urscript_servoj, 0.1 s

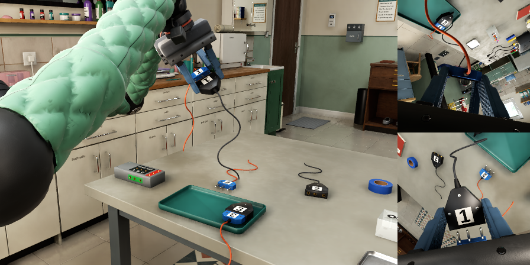R joints 95 -11 -64 93 -109 95 149, 568 433 277, 32 40 -86, -67 -55 -50, 52. L joints -33 81 74 134 98 -77 158, 523 472 294, 71 -28 -64, 67 55 50, 44. Torso joints 461. Camera 942 -304 378, -45 85 -26, 88 47 1
servoj([1.6575, -0.1999, -1.1203, 1.6210, -1.8957, 1.6592, 2.6052]) # right
rq_move(135) # right
servoj([-0.5702, 1.4150, 1.2866, 2.3406, 1.7018, -1.3360, 2.7574]) # left
rq_move(153) # left
set_torso([0.461])

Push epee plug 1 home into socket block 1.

rq_move(158) # right
rq_move(176) # left
